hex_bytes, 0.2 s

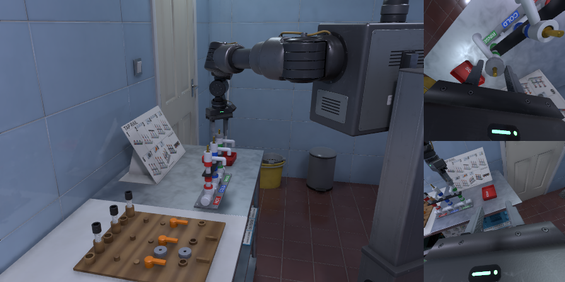R 472 388 1532, -86 35 37, 39 0 92, 48. L 29 459 1413, 0 100 0, -90 0 -43, 47. Camera 682, 0 33 94, 100 1 0

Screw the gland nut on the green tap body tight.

80080080080080080090C7FB7F77FB8008027F3F04
